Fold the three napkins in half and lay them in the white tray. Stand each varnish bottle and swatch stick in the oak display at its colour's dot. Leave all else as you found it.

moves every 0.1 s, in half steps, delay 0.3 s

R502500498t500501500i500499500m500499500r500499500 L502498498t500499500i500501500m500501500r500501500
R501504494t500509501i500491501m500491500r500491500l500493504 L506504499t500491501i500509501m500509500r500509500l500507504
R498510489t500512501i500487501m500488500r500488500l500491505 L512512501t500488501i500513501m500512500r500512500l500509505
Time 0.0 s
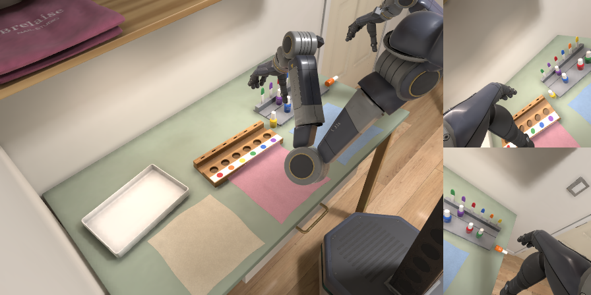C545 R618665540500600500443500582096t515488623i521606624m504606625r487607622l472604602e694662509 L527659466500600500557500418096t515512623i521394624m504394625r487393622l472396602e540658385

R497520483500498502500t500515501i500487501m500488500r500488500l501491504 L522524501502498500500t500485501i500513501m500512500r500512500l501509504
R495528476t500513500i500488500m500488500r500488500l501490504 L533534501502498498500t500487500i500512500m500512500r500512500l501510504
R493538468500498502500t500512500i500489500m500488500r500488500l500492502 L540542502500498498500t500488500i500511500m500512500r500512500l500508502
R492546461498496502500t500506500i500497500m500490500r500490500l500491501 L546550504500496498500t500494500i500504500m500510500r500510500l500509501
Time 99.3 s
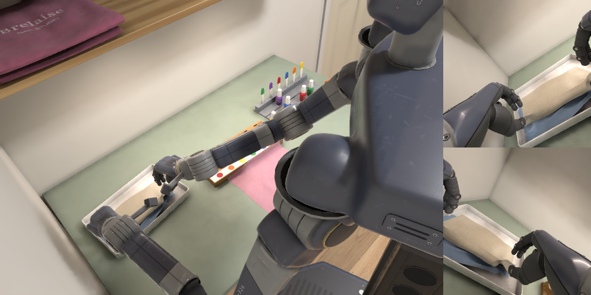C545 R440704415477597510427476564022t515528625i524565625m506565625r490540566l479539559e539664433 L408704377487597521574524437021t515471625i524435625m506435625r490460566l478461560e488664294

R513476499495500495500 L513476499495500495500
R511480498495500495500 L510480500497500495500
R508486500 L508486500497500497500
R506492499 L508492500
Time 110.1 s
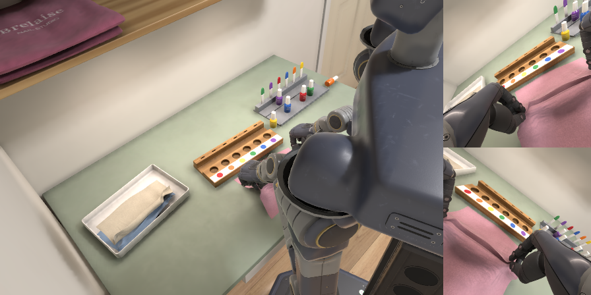C545 R548711449493600498434496575000t516535623i524547625m506543623r490543556l478542551e618658370 L511711416504600507567503426000t519463623i525451625m505460622r490457556l478458551e534681316

hold
hold
hold
R500492498 L498492500
R500482498 L498482498
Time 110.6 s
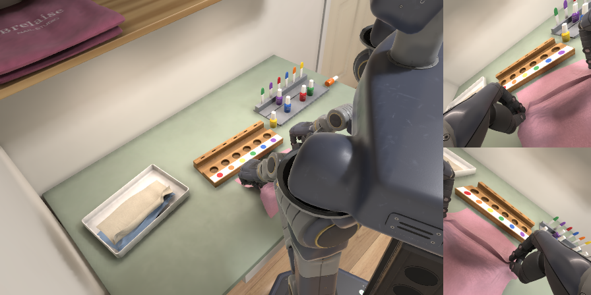C545 R548710449493600498434496575000t516535623i524547625m506543623r490543556l478542551e618658370 L511710416503600508567504426000t519463623i525451625m505460622r490457556l478458551e533681316

R500472498502500502500 L500472498
R500462498 L500462498502500500500
R500452498502500500500 L500452498
R498446498502500500500e507500506 L499448496502500502500
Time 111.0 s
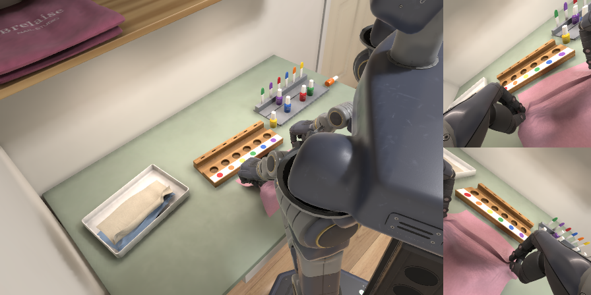C545 R548707448492600498434496575000t516535623i524547625m506543623r490543556l478542551e618658370 L511708416503600507567504426000t519463623i525451625m505460622r490457556l478458551e535680317

R493444492502500502500e516498512 L493446492503500503500
R486446487503500503500e510500510 L486448489503500503500
R476454480503500503500 L477454481502500502500
R466462476503500503500 L469462475501500504500
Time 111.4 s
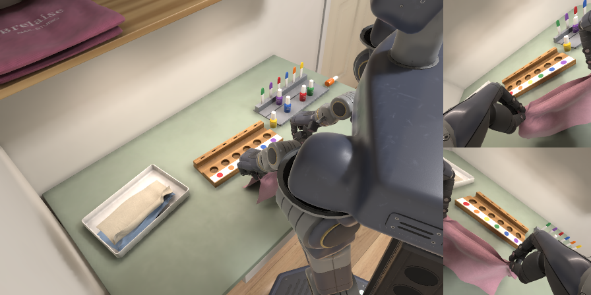C545 R547697448491600500434494575000t516535623i524547625m506543623r490543556l478542551e619657370 L511697415502600509567506426000t519463623i525451625m505460622r490457556l478458551e543679321

R459472471503498503500 L463472470503498503500
R456478468503498503500 L460480467503498503500
R454484468503498505500 L456484466503500503500e441508471
R451486469 L455484470503500503500e412508461
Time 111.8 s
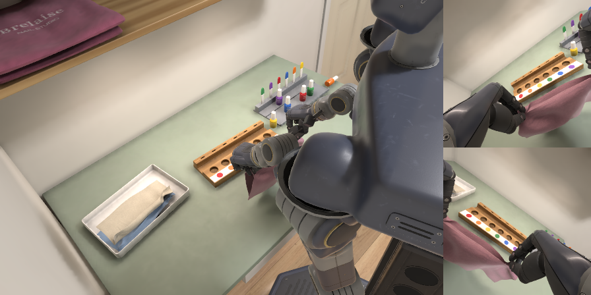C545 R541687444489599503434491574000t516535623i524547625m506543623r490543556l478542551e619658371 L505687411499599511567509426000t519463623i525451625m505460622r490457556l478458551e545679323

R450488473503498503500 L453486472503498503500e400502458
R450490477503498503500 L451492471502498502500e417496460
R447494479503498503500 L452492477503498503500e442492465
R446496483501498504500 L449494479503498503500e463492470
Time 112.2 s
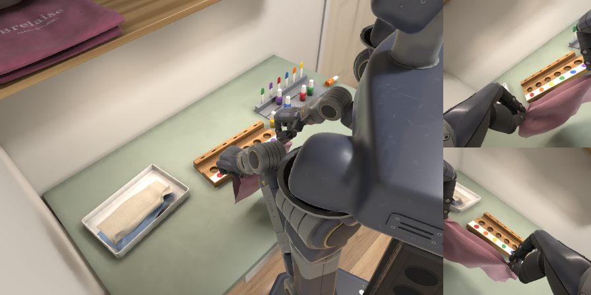C545 R531684437486599505433487573000t516535623i524547625m506543623r490543556l478542551e617661374 L495684404497599514567512427000t519463623i525451625m505460622r490457556l478458551e532681316

R448496487501496504500 L451496481503498503500e476494477
R447496489503496503500 L448498483503498503500
R445498490503498503500 L448500487503496503500
R445500490503498503500 L447500489
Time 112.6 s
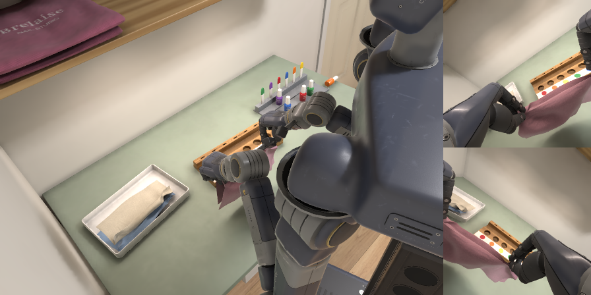C545 R520683433484599507433484572000t516535623i524547625m506543623r490543556l478542551e611668381 L485683400495599516568515428000t519463623i525451625m505460622r490457556l478458551e518679308

R445500490503496503500 L447500489503498505500
R444500492501496504500 L447500489503498505500
R446500493501498504500 L448498487503496503500
R446500493503498503500 L447498489503496503500
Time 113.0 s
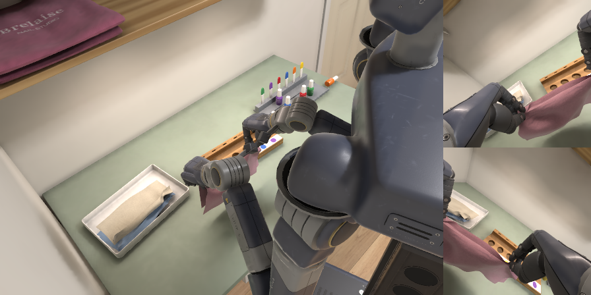C545 R506682431482598509431481570000t516535623i524547625m506543623r490543556l478542551e601676392 L472683396493598518569518430000t519463623i525451625m505460622r490457556l478458551e514678305

R446498495503496503500 L446500493503498505500
R445498499 L446502495503498505500
R445500501501498504500 L447500497
R446500505503498505500 L447498501502498502500
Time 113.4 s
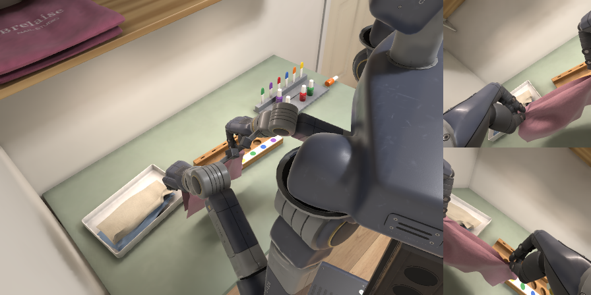C545 R493682430480597511430478568000t516535623i524547625m506543623r490543556l478542551e590680406 L459683394490597520570521432000t519463623i525451625m505460622r490457556l478458551e510677303

R447500507 L446498505503496503500e458482495
R447498511502498502500 L447500509503496503500e460482498
R448498515503496503500 L448500512503498505500e461482502
R449498518 L450500514
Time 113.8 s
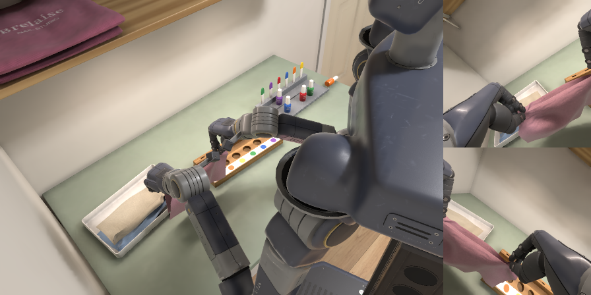C545 R480683430477597512430475567000t516535623i524547625m506543623r490543556l478542551e579680420 L447683394488597522571524433000t519463623i525451625m505460622r490457556l478458551e502674301

R451498520501498504500 L450500516503498503500
R448498522501498504500 L451498518503498503500
R450500522502498502500 L451498518503498505500
R450500522503498503500 L451498520
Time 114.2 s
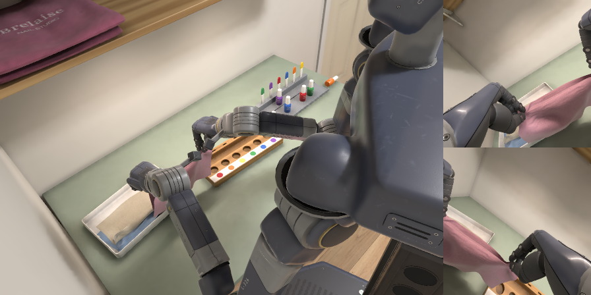C545 R468683434476596513429473565000t516535623i524547625m506543623r490543556l478542551e568677429 L435683397486596523571526435000t519462623i525451625m505460622r490457556l478458551e493669301

R450500522503498505500e464478525 L449500518502498502500
R450498522 L449500518503498503500
R451498520502498502500 L450500516503498505500
R450500516503498503500 L450498512
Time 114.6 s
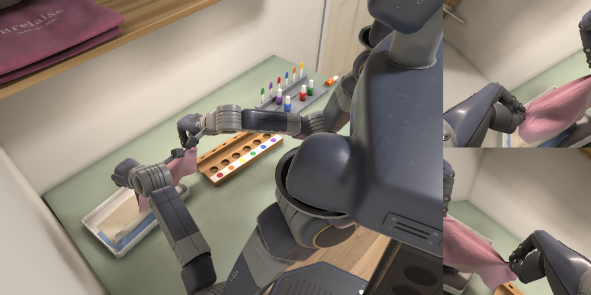C545 R456683438474595515429471564000t516535623i524547625m506543623r490543556l478542551e559674434 L423683401484596525571529436000t519462623i525451625m505460622r490457556l478458551e485665304

R448502512 L447498507502498502500e467472511
R447502509501498504500 L446500505503498503500
R444500502 L447502499
R446502497502498502500 L448502493502500502500
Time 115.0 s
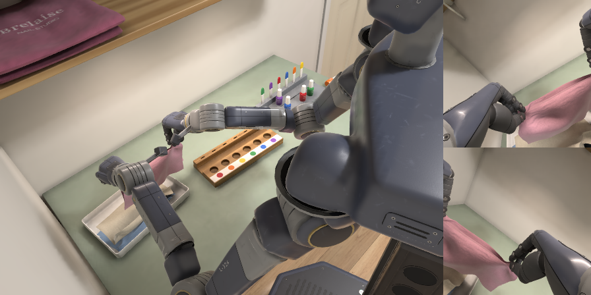C545 R444683442472595516429469563000t516535623i524547625m506543623r490543556l478542551e551668438 L411683405482595526572531437000t519462623i525451625m505460622r490457556l478458551e478661308

R449502491 L448502487
R450504485502500502500 L450504483502498502500
R449504481 L451504479
R451506479 L451504479502500502500
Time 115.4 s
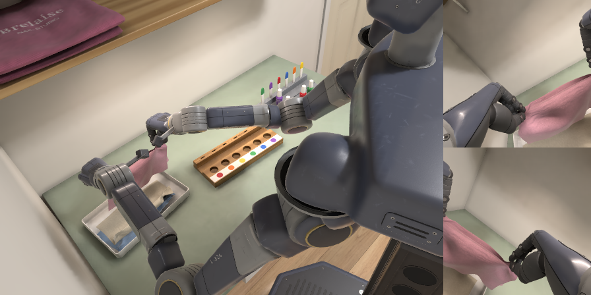C545 R431684442471594516429467562000t516535623i524547625m506543623r490543556l478542551e541662438 L399684404480594527572532438000t519462623i525450625m505460622r490457556l478458551e472655310

R459504481502500502500 L457500483
R466504485 L464502484
R476502489 L476500489
R485500495 L485498493
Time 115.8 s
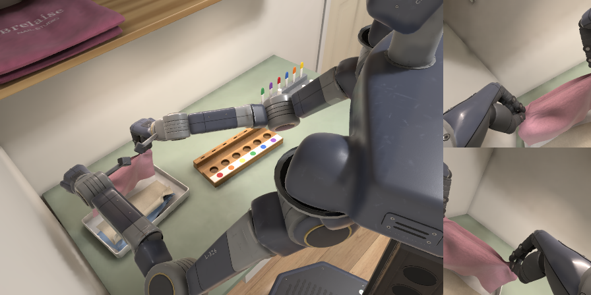C545 R421684439470594517429467562000t516535623i524547625m506543623r490543556l478542551e531656435 L388685401480594528572534439000t519462623i525450625m505460622r490457556l478458551e469651311

R495500497 L495498497
L500498498
R504500501
hold
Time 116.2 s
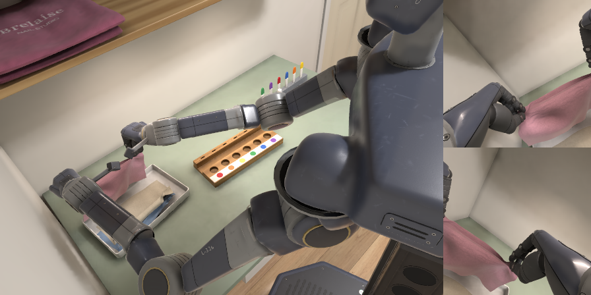C545 R414685436470594517429466562000t516535623i524547625m506543623r490543556l478542551e526651431 L381686398479594528571534439000t519462623i525450625m505460622r490457556l478458551e467648312

hold
hold
R505498503 L506498501
hold
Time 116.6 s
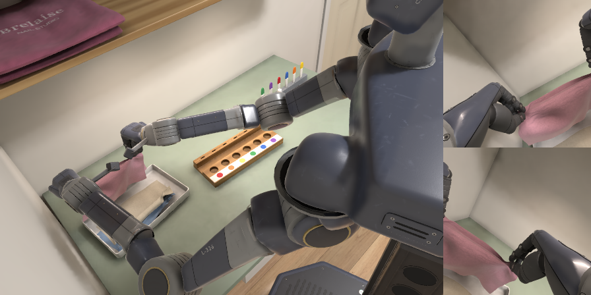C545 R414685436469594517429466562000t516535623i524547625m506543623r490543556l478542551e525651431 L381686398479594528571534439000t519462623i525450625m505460622r490457556l478458551e466648312

R505498503 L506498501
hold
hold
hold
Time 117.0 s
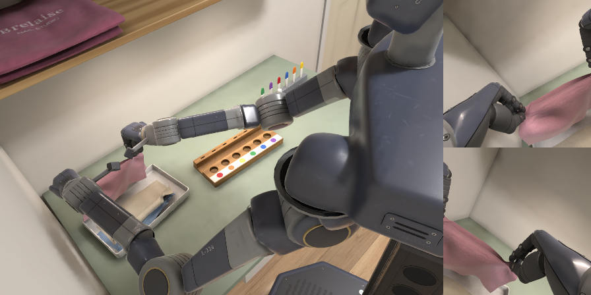C545 R414685436469594517429466562000t516535623i524547625m506543623r490543556l478542551e526651431 L382686398479594528571534439000t519462623i525450625m505460622r490457556l478458551e467648312

hold
R505500503 L505498503
R509502506 L507500506
R510502508 L510502508
R512504511 L512504511e497496503
R514510513 L514508513
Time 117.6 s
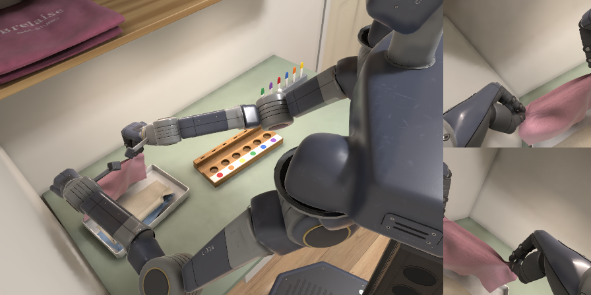C545 R414686436469594517429466562000t516535623i524547625m506543623r490543556l478542551e526652431 L382686398479594528571534439000t519462623i525450625m505460622r490457556l478458551e467648312

R514514511 L514510511
R513516507 L513516507
R510518502 L510520500
R509520496 L509520496
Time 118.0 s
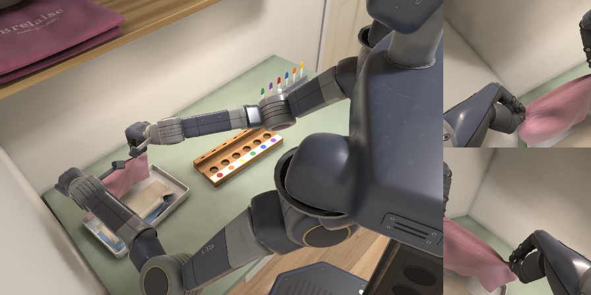C545 R416688439470594517429466562000t516535623i524547625m506543623r490543556l478542551e528653433 L384688401479594528571534439000t519462623i525450625m505460622r490457556l478458551e467649313

R512518492e503502503 L512518492
R514516491t503531485 L515514489
R517514489 L517512487
R519512488 L517512487
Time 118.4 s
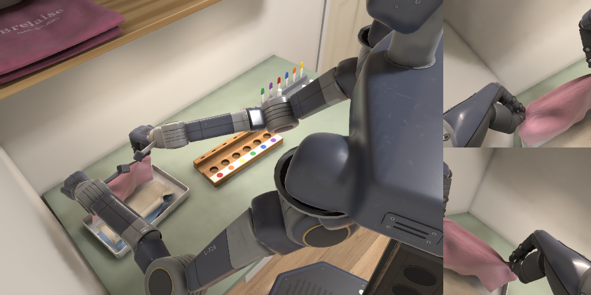C545 R418692439469594517429466562000t516535623i524547625m506543623r490543556l478542551e530655433 L386693401479594528571534439000t519462623i525450625m505460622r490457556l478458551e468651313

R517510489 L517512487
R517512489 L517510487
R519514488 L517510489
R519512488 L517512487
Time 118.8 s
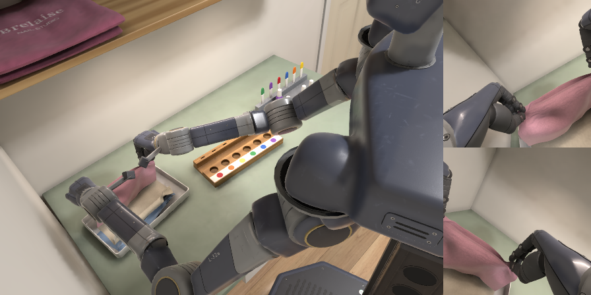C545 R421695436469594517429465562000t516535623i524547625m506543623r490543556l478542551e532657433 L389696398479594528571534439000t519462623i525450625m505460622r490457556l478458551e471654310

R517512489 L517512487
R517512489 L519512488
R517512487 L517510487
R517512487 L517512487
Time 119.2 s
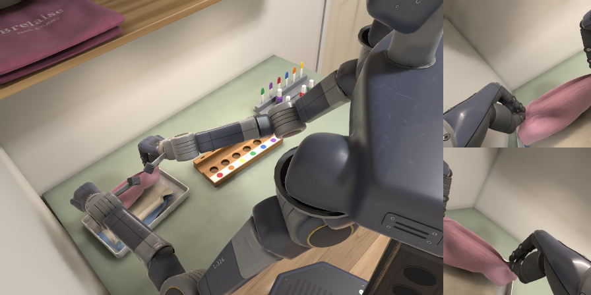C545 R424698433469594517429466562000t516535623i524547625m506543623r490543556l478542551e535660432 L392699395479594528571534439000t519462623i525450625m505460622r490457556l478458551e475657308

R517512487 L517512487
R517514489 L517514489
R516514491 L517512489
R517514489 L515512489
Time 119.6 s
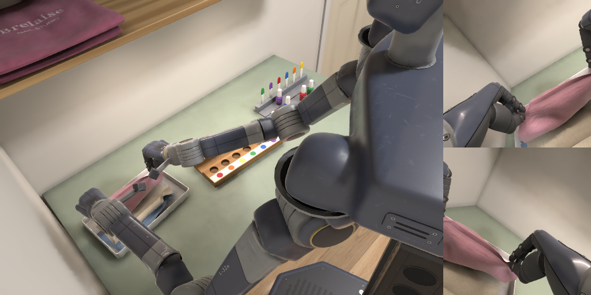C545 R427701430469594517429465562000t516535623i524547625m506543623r490543556l478542551e537662431 L395702392479594528571534439000t519462623i525450625m505460622r490457556l478458551e478660305

R517514489 L515514489
R515514489 L515514489
R515514489 L517514489
R517516489 L515514489e508504490
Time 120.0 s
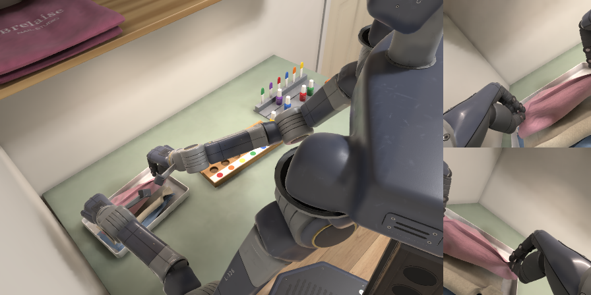C545 R431705428469594517429466562000t516535623i524547625m506543623r490543556l478542551e540665430 L398705390479594528571534439000t519462623i525450625m505460622r490457556l478458551e482663304

R514516491 L515516489
R514516491 L514516491
R514516491 L512516492
R512514492 L512514492
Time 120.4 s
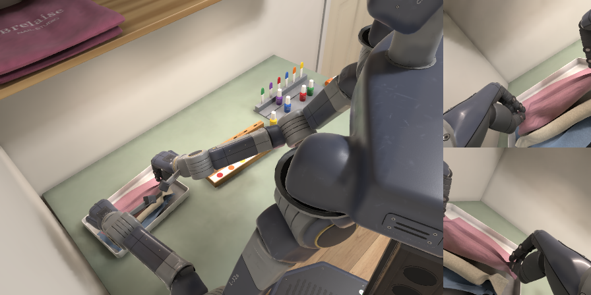C545 R433708425469594517429465562000t516535623i524547625m506543623r490543556l478542551e542667429 L401709387479594528571534439000t519462623i525450625m505460622r490457556l478458551e485665302

R509512494 L510512492
R509510496 L509508496
R507508497 L507506497
hold
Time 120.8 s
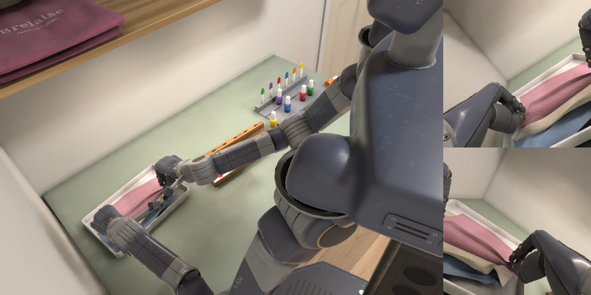C545 R435712424469594517429465562000t516535623i524547625m506543623r490543556l478542551e544668428 L403712386479594528571534439000t519462623i525450625m505460622r490457556l478458551e488666300

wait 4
R502496500 L500496500
hold
hold
hold
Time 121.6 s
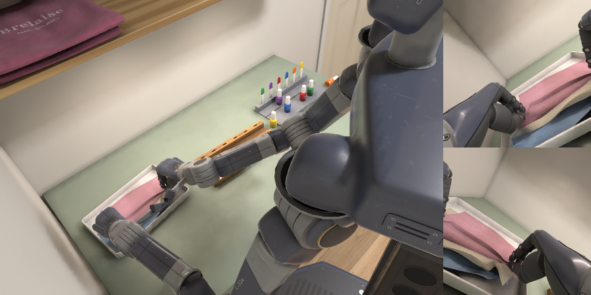C545 R436714423469594517429466562000t516535623i524547625m506543623r490543556l478542551e544669428 L404714385479594528571534439000t519462623i525450625m505460622r490457556l478458551e489667300

Rt503528487i495486493m499490493r500500501l500499501 Lt500472487i493516492m499506495r500500501
Rt501515495i499498498m500503498r500500503l501498503 Lt498486494i497504497m500494500r500502503l501502503
Rt499500500i501512501m501516501r500498508l501498506 Lt496503500i498491500m501484502r500501505l501502506
Rt499493501i500512500m501517502r500499506l501498507 Lt495510501i498489500m501481503r500501505l501502507
Rt498490502i500515500m500518503r500499503 Lt495513502i499486500m501478504
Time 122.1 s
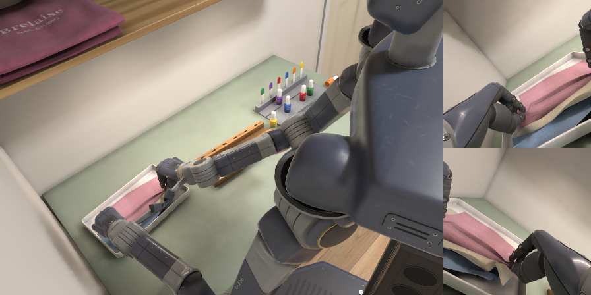C545 R436713423469594517429466562000t516535623i523547625m505544623r490542556l478542551e544668428 L404714385479594528571534439000t520462623i526450626m505459622r490457556l478458551e489667300

Rm500509501r500500502 Lt498508501i500492500m500488502r500500502l500501503
Rt500498500i500505500m500503500r500500502l500500501 Lm500496501r500500502
Rr500500502l500500501 Lt501500500r500500502
Lt500499500r500500502
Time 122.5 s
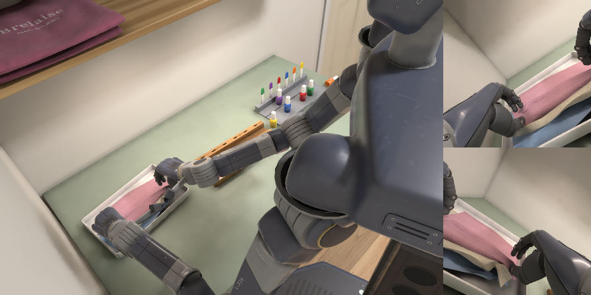C545 R436713423469594517429466562015t515531624i524560625m506562625r490541563l479539558e544669428 L404714385479594528571534439016t515469624i524438626m506439625r490459562l479460558e489667300

Rr500499501 Lt500499500
Lr500501501
Lr500501501
hold
R502496500 L504496501
R502492500 L504492499
R502486500500500498500 L502486498498500500500
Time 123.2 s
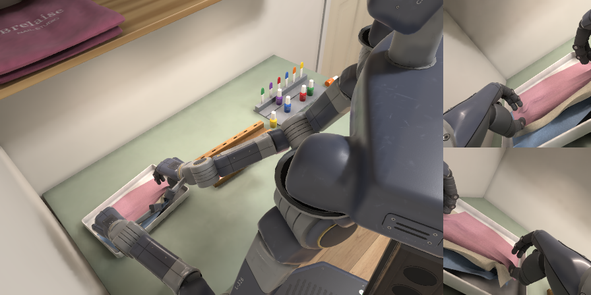C545 R436713423469594517429466562021t515529624i524565625m506565625r490540566l479539560e544669428 L404714385479594528571534439021t515471624i524435625m506435626r490460566l479461560e489667300

R504482501498500498500 L502480500
R504476499497500497500 L502476500498500498500
R504472499497500497500 L505472497497500495500
R507470497497500495500 L507470495495500495500
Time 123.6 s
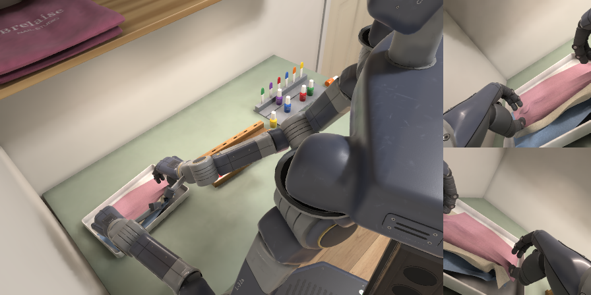C545 R436711423470594517429466562021t515529624i524565625m506565625r490540566l479539560e544668428 L404712385479594527571533439021t515471624i524435625m506435626r490460566l479461560e489667300

R509472494495500495500e494494509 L509470494495500495500
R512472492493500494500 L512472492495500495500
R514472491495500493500 L514474491493500494500
R515474489495500493500 L514474491493500492500
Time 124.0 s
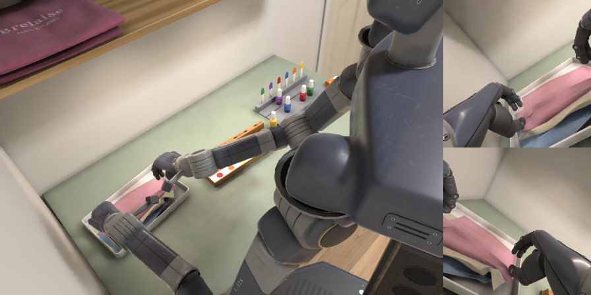C545 R437706422473595515428469562021t515529624i524565625m506565625r490540566l479539560e544668429 L405707384482595525572530438021t515471624i524435625m506435626r490460566l479461560e488666299

R515476489493500494500 L514474491495500493500
R515476489493500494500 L517474489493500492500
R515476489493500492500 L517474489493500492500e486484489
R514476491495500493500 L514476491495500495500
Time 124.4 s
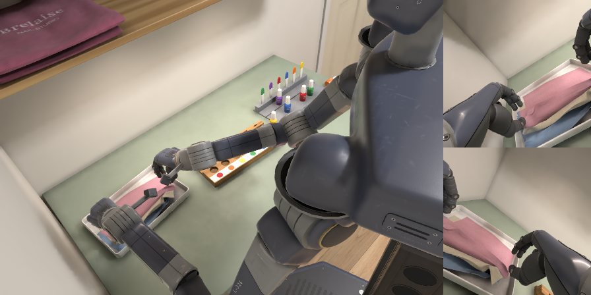C545 R440700420478597511427476564021t515529624i524565625m506565625r490540566l479539560e543667430 L408701381487597521574523437021t515471624i524435625m506435626r490460566l479461560e487665298

R512480492495500495500 L512480492495500495500
R509484494495500495500 L509484494495502495500
R507486495 L507486497
L506492499498500498500
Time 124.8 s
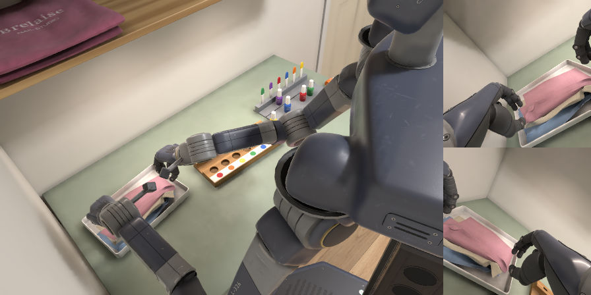C545 R443695417483598506426483565021t515529624i524565625m506565625r490540566l479539560e542666430 L411696379492598517575517436021t515471624i524435625m506435626r490460566l479461560e485662296

R504496501 L504496499
hold
hold
hold
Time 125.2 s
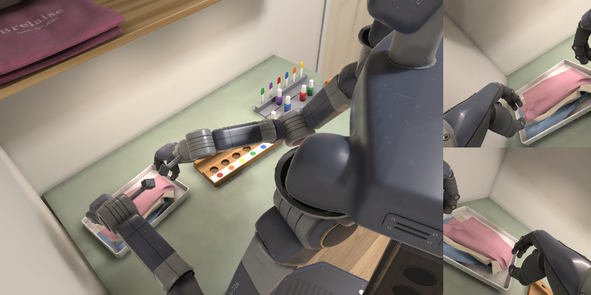C545 R444693416485599505425485565021t515529624i524565625m506565625r490540566l479539560e541666430 L412694378495599515575514435021t515471624i524435625m506435626r490460566l479461560e484661295

L500502502t500504500i500496500m500496500
L497504505498500500500
L496508509497500497500
L494512511495500497500
L489514512493500494500
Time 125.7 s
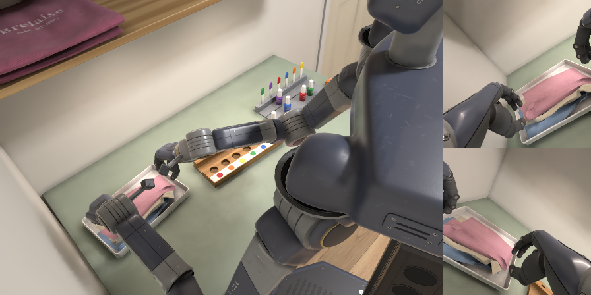C545 R444693416485599505425485565021t515529624i524565625m506565625r490540566l479539560e541666430 L411694378495599514575513435025t515473624i524433625m506433626r490460566l479461560e484661295

L487518514493500494500
L485518515493500494500
L486518516491500494500
L487518514491500494500
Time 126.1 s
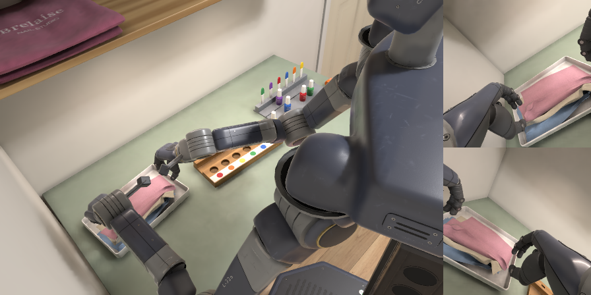C545 R444693416485599505425485565021t515529624i524565625m506565625r490540566l479539560e541666430 L409698381499599510575508435029t515475624i524431625m506431626r490460566l479461560e480659298

L487520514493500496500
L486518516493500496500
L489520514493500494500
L489522512495500495500
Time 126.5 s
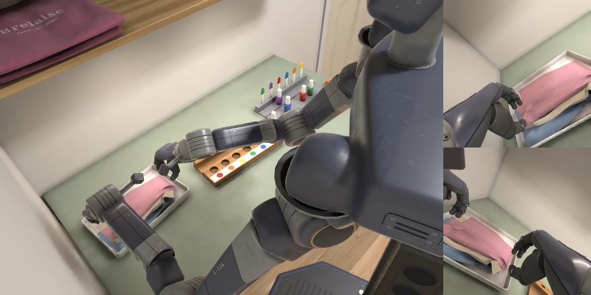C545 R444693416485599505425485565021t515529624i524565625m506565625r490540566l479539560e541666430 L405702383504600504576500435029t515475624i524431625m506431626r490460566l479461560e474655303

L490522510495500497500
L494524509
L497526505498500500500
L500528502
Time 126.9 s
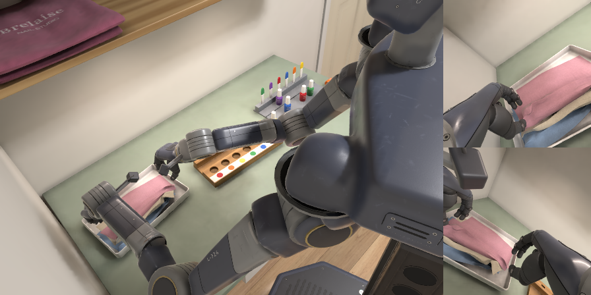C545 R444693416485599505425485565021t515529624i524565625m506565625r490540566l479539560e541666430 L402708386508600499575493435029t515475624i524431625m506431626r490460566l479461560e470652310

L502526500
L502522500
L502518500
L504514501
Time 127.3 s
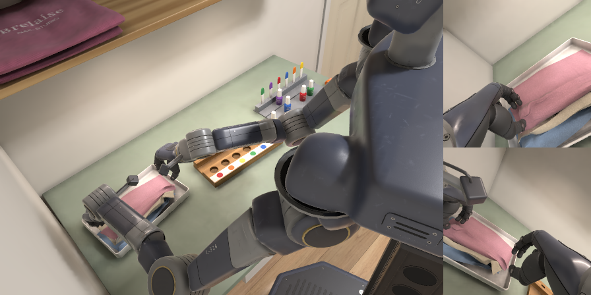C545 R444693416485599505425485565021t515529624i524565625m506565625r490540566l479539560e541666430 L401714387509600497575492435029t515475624i524431625m506431626r490460566l479461560e469652314

L504510501
hold
hold
hold
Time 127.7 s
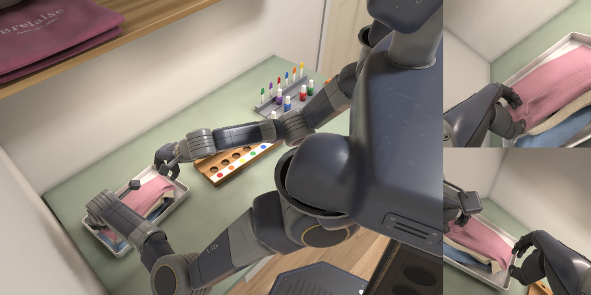C545 R444693416485599505425485565021t515529624i524565625m506565625r490540566l479539560e541666430 L401718387509600497575492435029t515475624i524431625m506431626r490460566l479461560e470653315

hold
L502500500
L502502502
L503502503
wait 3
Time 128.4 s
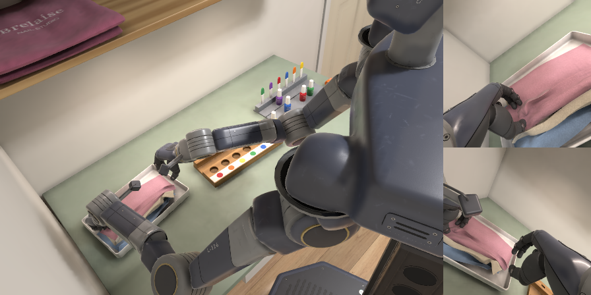C545 R444693416485599505425485565021t515529624i524565625m506565625r490540566l479539560e541666430 L401719387508600497575492435029t515475624i524431625m506431625r490460566l479461560e470653316

Lm500499500
Lt500495500i500505500m500505500
hold
Li500505500m500505500
Lt500496500i500505500m500505500
Li500505500m500505500
